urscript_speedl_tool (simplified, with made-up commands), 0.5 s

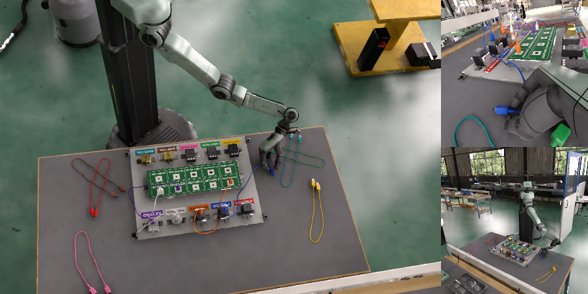R 398 1937 970, 18 72 -67, -97 0 -26, 11, tips 21 35 148, 21 78 150, 8 52 89, -13 48 80. Base. Camera 2754, 7 87 48, 100 -8 0

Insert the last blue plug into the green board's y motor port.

speedl(in_tool([0.000, 0.000, 0.000, -0.01, 0.00, -0.01]), a=5)
rq_move(255)
set_thumb([0.006, 0.040, -0.010])
set_index([0.005, -0.031, -0.008])
set_middle([0.000, 0.000, -0.007])
set_ring([0.000, 0.000, -0.008])
set_base([0.000, 0.000, 0.000])
